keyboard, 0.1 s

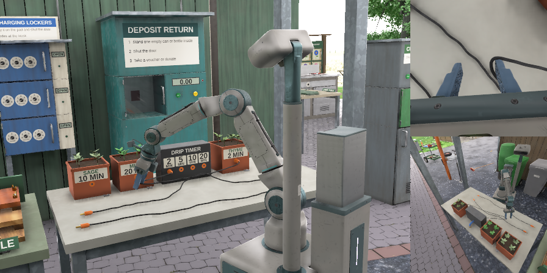R -288 513 1620, -37 92 15, 25 -6 97, 49. Base. Camera 602, -1 20 98, 100 4 0

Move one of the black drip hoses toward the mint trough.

> x1
